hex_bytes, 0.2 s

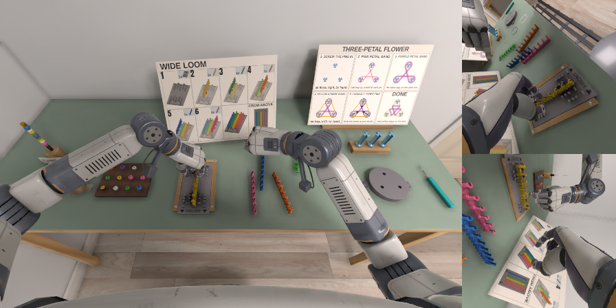R 82 490 424, -6 62 79, -100 0 -8, 14, tips 14 31 124, 21 75 126, 6 43 66, -9 40 59, -19 33 62. L -127 573 351, -15 99 6, -99 -15 -2, 4, tips 15 -33 124, 16 -61 125, 6 -44 74, -10 -40 66, -21 -40 59. Base. Head 0 53. Camera 633, 0 80 61, 100 0 0

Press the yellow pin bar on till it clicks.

800800800800800800DB580080080080080080080080080080080080080080080080081B7F57747EE839F41800800800800800800800800800800800800800800800800800800800800
